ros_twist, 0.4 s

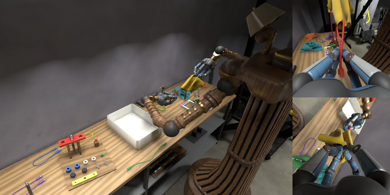R 483 29 419, 12 67 -74, 98 6 21, 7, tips 0 -5 177, 12 7 179, 2 22 172, -12 9 178. L 522 237 249, -20 -97 -12, -71 6 70, 0, tips 0 6 182, 9 -2 183, -2 -9 182, -11 0 182. Base. Camera -479 1331 1170, 66 -52 -54, -59 -81 5

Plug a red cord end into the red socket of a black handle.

right_twist: {linear: {x: 0.000, y: 0.000, z: 0.000}, angular: {x: 0.00, y: 0.00, z: 0.00}}
right_gripper: {position: 0.001}
right_thumb: {thumb_x: 0.000, thumb_y: 0.000, thumb_z: 0.000}
right_index: {index_x: 0.000, index_y: 0.000, index_z: 0.000}
right_middle: {middle_x: 0.000, middle_y: 0.000, middle_z: 0.000}
right_ring: {ring_x: 0.000, ring_y: 0.000, ring_z: 0.000}
left_twist: {linear: {x: 0.008, y: 0.040, z: 0.004}, angular: {x: 0.00, y: 0.00, z: 0.00}}
left_gripper: {position: 0.000}
left_thumb: {thumb_x: 0.000, thumb_y: 0.000, thumb_z: 0.000}
left_index: {index_x: 0.000, index_y: 0.000, index_z: 0.000}
left_middle: {middle_x: 0.000, middle_y: 0.000, middle_z: 0.000}
left_ring: {ring_x: 0.000, ring_y: 0.000, ring_z: 0.000}
cmd_vel: {linear: {x: 0.000, y: 0.000}, angular: {z: 0.000}}
